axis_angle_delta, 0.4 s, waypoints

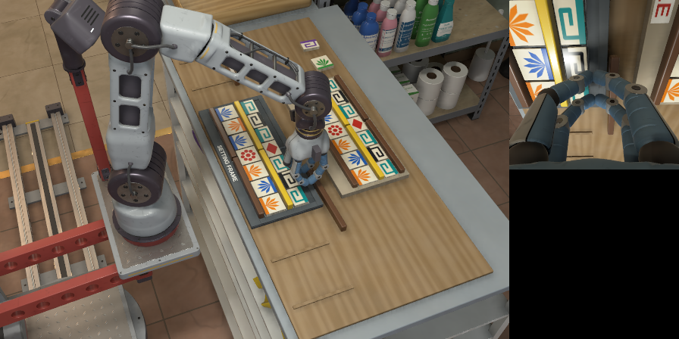R 683 -145 65, 0 0 -100, 100 0 0, 0, tips 18 -7 147, 18 5 147, -18 7 147, -18 -5 147. Base. Camera 245 -946 1165, 23 60 -77, 93 -36 0

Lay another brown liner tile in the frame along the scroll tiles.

position: 3.0 -8.1 -0.6; rotation: 0.05 -0.06 1.00 0.5; gripper: 2.5; thumb: 0.0 -1.4 0.0; index: 0.0 1.6 0.0; middle: 0.0 1.4 0.0; ring: 0.0 -1.6 0.0
base: 0.0 0.0 0.0
